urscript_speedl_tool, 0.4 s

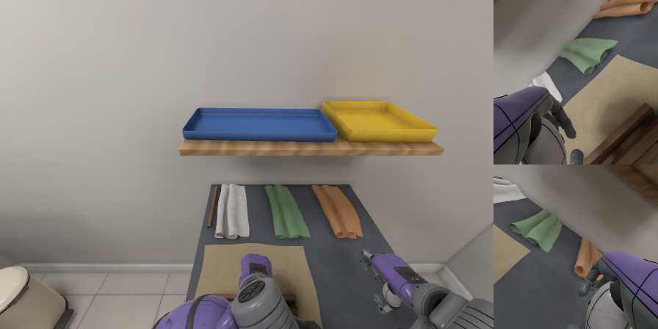R 286 483 198, 0 98 18, 0 -18 98, 25, tips 16 19 106, 17 74 108, 6 43 74, -10 40 66. L 17 498 194, -16 99 3, -10 2 -99, 8, tips 17 -30 106, 18 -63 108, 7 -44 73, -10 -40 65. Base. Head 0 36. Camera 542, 0 58 81, 100 0 0

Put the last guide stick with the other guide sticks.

speedl(in_tool([0.000, 0.000, 0.000, 0.00, 0.00, 0.00]), a=5) # right
rq_move(190) # right
set_thumb([0.000, 0.000, 0.000]) # right
set_index([0.000, 0.000, 0.000]) # right
set_middle([0.000, 0.000, 0.000]) # right
set_ring([0.000, 0.000, 0.000]) # right
speedl(in_tool([-0.075, -0.039, -0.004, 0.14, 0.08, 0.65]), a=5) # left
rq_move(234) # left
set_thumb([0.000, 0.000, 0.000]) # left
set_index([0.000, 0.000, 0.000]) # left
set_middle([0.000, 0.001, 0.004]) # left
set_ring([0.000, 0.000, 0.000]) # left
set_base([0.000, 0.000, 0.000])
set_head([0.00, 0.00])
